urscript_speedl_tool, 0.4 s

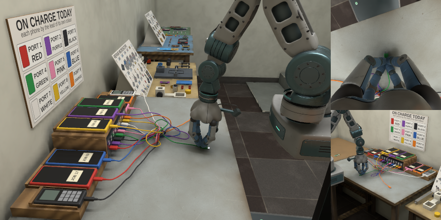R 129 502 818, -6 100 2, -91 -5 -42, 0, tips 0 -9 158, 12 0 158, 0 10 158, -12 0 157. Base. Camera 530, 0 42 91, 100 0 0

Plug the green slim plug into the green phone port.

speedl(in_tool([-0.002, -0.002, 0.005, 0.03, 0.03, 0.00]), a=5)
rq_move(255)
set_thumb([0.000, -0.003, 0.000])
set_index([0.003, 0.000, 0.001])
set_middle([0.000, 0.000, 0.000])
set_ring([0.000, 0.000, 0.000])
set_base([0.000, 0.000, 0.000])
